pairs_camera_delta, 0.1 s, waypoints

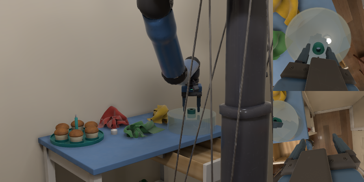R 515 -12 1966, -24 83 50, 77 -15 62, 94. L 266 87 1944, 4 95 32, 99 -1 -10, 56. Base. Camera 1401, -3 -98 -20

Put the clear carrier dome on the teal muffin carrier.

R: position x=+0 y=+0 z=+0 | L: position x=+0 y=+5 z=+1 rotation rx=+0.1 ry=-0.5 rz=-0.1 | base forward=+0 left=+0 turn_left=+0.0
